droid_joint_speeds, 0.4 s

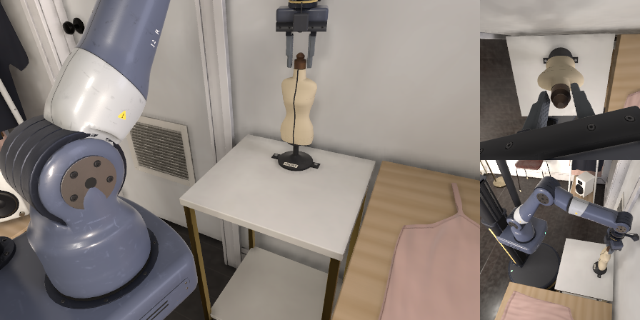R joints -1 46 50 0 84 154, 632 11 285, 0 1 -100, 45 -89 0, 36. Torso joints 482. Base. Camera -46 -388 507, 63 56 -54, 64 -76 -5

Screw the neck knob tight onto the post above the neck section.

[-0.01, 0.00, -0.01, -0.01, 0.01, -1.93, 0.67, 0.000, 0.000, 0.000, 0.000]
